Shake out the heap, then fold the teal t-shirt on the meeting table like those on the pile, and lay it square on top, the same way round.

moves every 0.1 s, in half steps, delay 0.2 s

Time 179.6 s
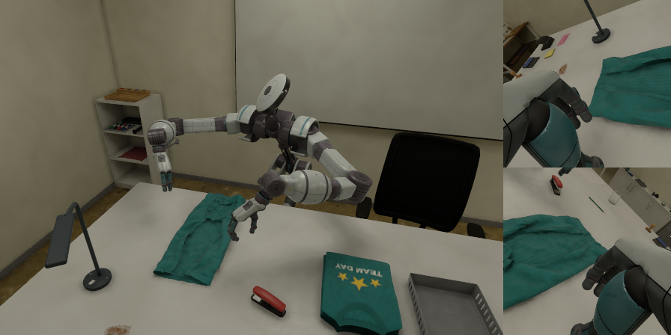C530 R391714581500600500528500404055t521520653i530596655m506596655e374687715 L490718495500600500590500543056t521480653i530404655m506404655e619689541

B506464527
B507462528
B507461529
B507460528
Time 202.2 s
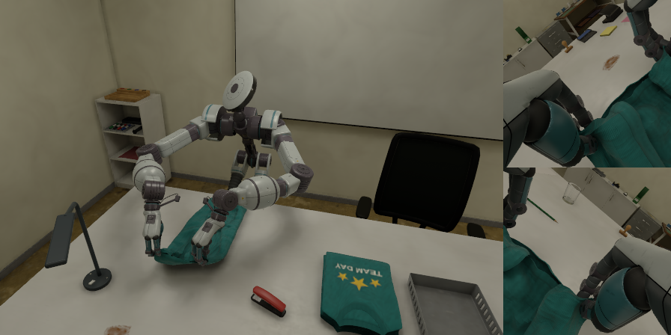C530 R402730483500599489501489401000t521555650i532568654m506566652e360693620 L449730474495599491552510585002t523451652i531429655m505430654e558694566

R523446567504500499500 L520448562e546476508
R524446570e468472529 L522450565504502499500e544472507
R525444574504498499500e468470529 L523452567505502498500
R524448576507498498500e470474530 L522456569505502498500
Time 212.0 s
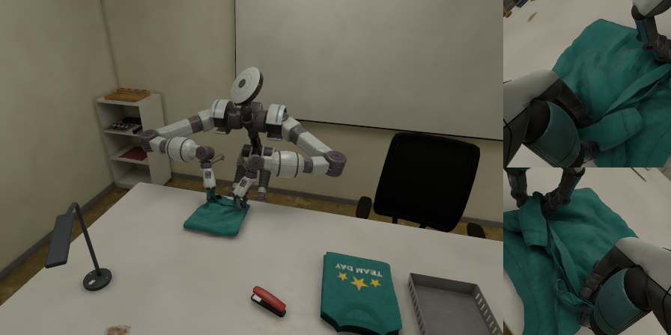C530 R443752612498599515512515402021t522539653i530580655m506581654e341700688 L488751590509599512562485577023t521462652i530420654m506418654e614700615

Ri500499500 Lm500501500
hold
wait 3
R502500507t500499500i500501500m500501500 L504498508t500501500i500499500m500499500
R503498516t500498500i500502500m500502500 L509498518t500502500i500498500m500498500
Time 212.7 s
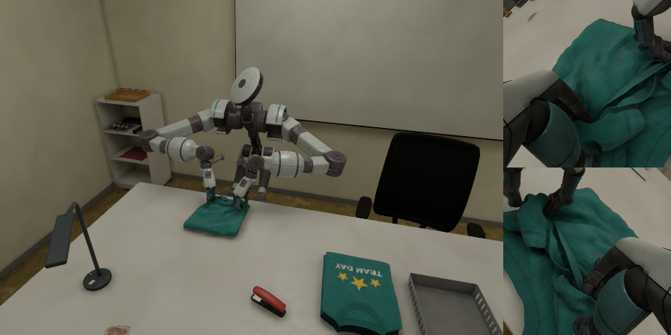C530 R443752612498599515512515402035t521530653i530585655m506586655e341700688 L488751590509599512562485577036t521470653i530414654m506414655e614700615

R503494527t500495500i500505500m500505500 L513496528t500506500i500495500m500495500
R504486531498498499500t500499500i500502500m500501500 L513490534497500501500t500502500i500499500m500498500
R503478533494498498500t500497500i500504500m500504500 L515480537495502502500t500504500i500496500m500496500
R502472530492496499500t500499500i500501500m500501500 L516474533494502504500t500501500i500499500m500499500
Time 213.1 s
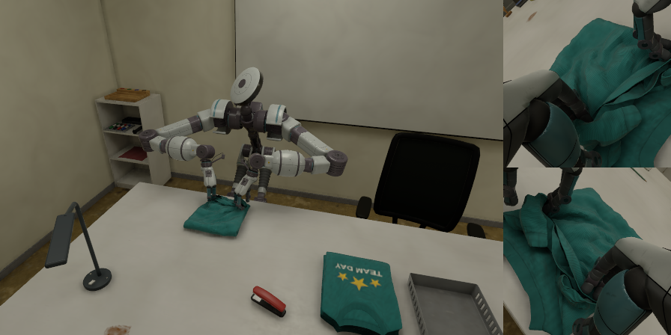C530 R444751616498599515512515402041t521527653i530589655m506589655e340700690 L490750594509599512562485577043t521474653i530411654m506411655e616700617

R501466522492496499500t500495500i500504500m500505500 L512468521494504504500t500505500i500495500m500496500e527480514
R499462508494496500500t500499500i500501500m500501500 L507466509496504505500t500501500i500499500m500499500
R496460499494496498500t500496500i500504500m500504500 L503464499496504505500t501504500i500496500m500496500
R494462494496496499500t500499500i500501500m500501500e494474506 L501466496497504503500t501501500i500499500m500499500
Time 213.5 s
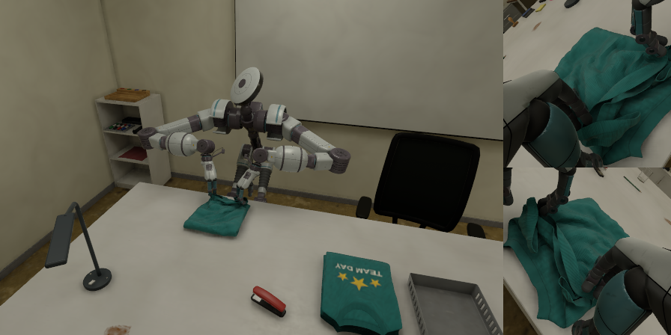C530 R444744621499600509515509402047t521524653i530592655m506592655e337698694 L492744599506600507564491576049t521477653i530407655m506408655e621698620

R493466491496498499500t500495500i500504500m500504500e494478506 L500468494497504503500t500504500i500496500m500496500
R493474491496498499500t501494500i500506500m500505500 L499476496t500505500i500495500m500495500
R496486494i500505500 L501488496499500502500
hold
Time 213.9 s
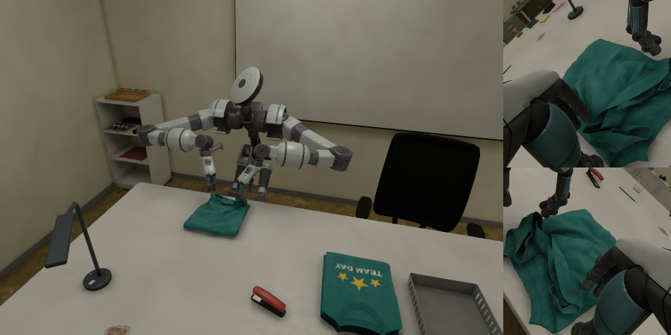C530 R443736619499600505517505402056t521520653i530596655m506596655e336694696 L492737598504600504566494575057t521480653i530403655m506403655e623694621

hold
Rt500499500
hold
hold
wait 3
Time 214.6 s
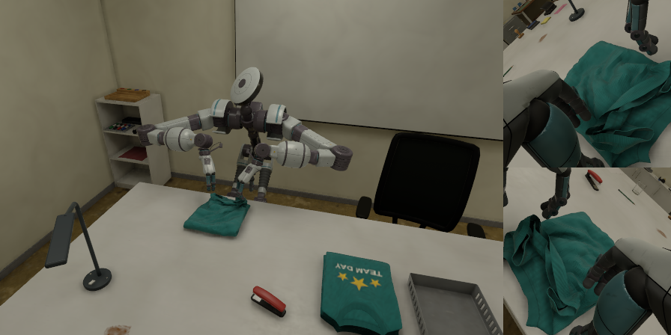C530 R442736619500600505518505402062t522517653i530599655m506599655e336693696 L492736598503600504566495575062t521483653i530401655m506401655e624694621

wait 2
R499500497 L499500497 B499500500
R496500492 L496500494 B497500500
R494500487 L493500489 B494501500
R493500485 L493498485 B491501501
R491500482 L492498480 B489501501
R490500480 L489498477 B487501501
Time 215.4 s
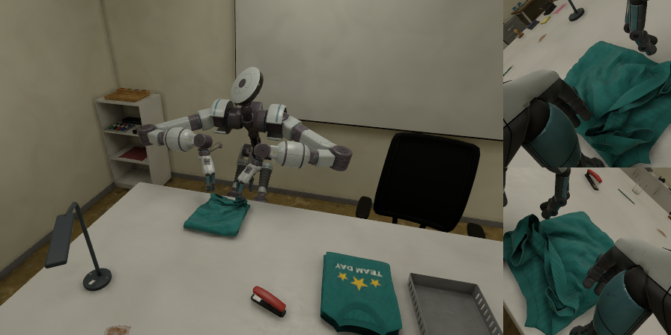C530 R442736618500600505518505402062t522517653i530599655m506599655e336693697 L492736598503600504566495575062t521483653i530401655m506401655e623694621

R488500474 L486500474 B486502500
R486500474 L487500472 B485502501
R487498472499502502500 L488500473 B484501501
R488498473 L488500473 B484501501
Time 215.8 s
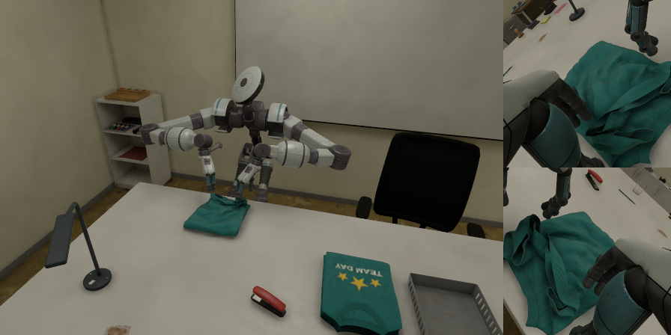C530 R442736618500600505518505402062t522517653i530599655m506599655e339694701 L492736598503600504566495575062t521483653i530401655m506401655e623695625

R488500474 L487500476498502499500e489494490 B485501501
R489500477e499494497 L489500477 B487502501
R490500480 L491500478 B489501500
R493500483 L493500483 B492501500
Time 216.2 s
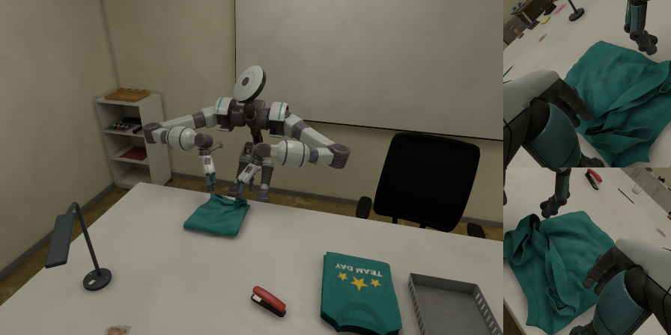C530 R442736619499600505517505402062t522517653i530599655m506599655e342694706 L492736599504600503566495575062t521483653i530401655m506401655e623694630

R495502490 L493500489 B494501500
R496500494 L496500494 B496500501
hold
hold
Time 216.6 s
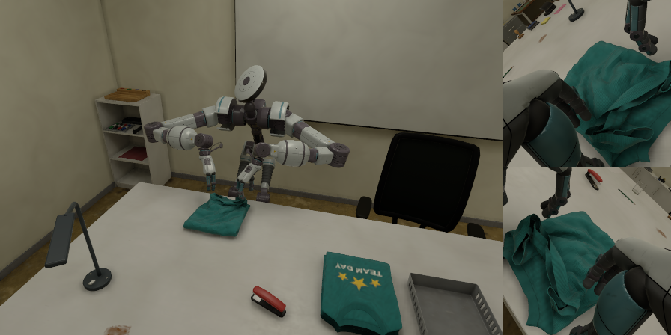C530 R442736619499600505517505402062t522517653i530599655m506599655e343693708 L492736598504600503566495575062t521483653i530401655m506401655e622694631

hold
R501502498 L501502498
hold
L500500500
